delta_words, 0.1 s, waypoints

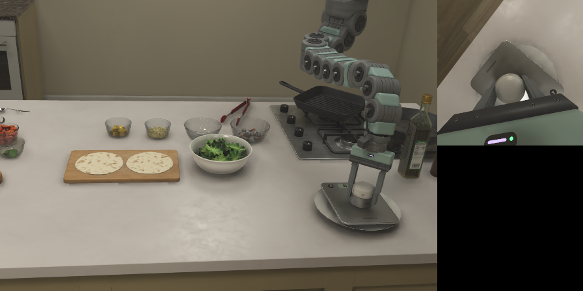R 456 760 1262, -9 98 -16, -87 0 50, 61. Base. Camera 831, 2 44 90, 100 -6 0

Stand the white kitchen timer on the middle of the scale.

R left 1 down 7 tipaway 0 close 17 B500500500
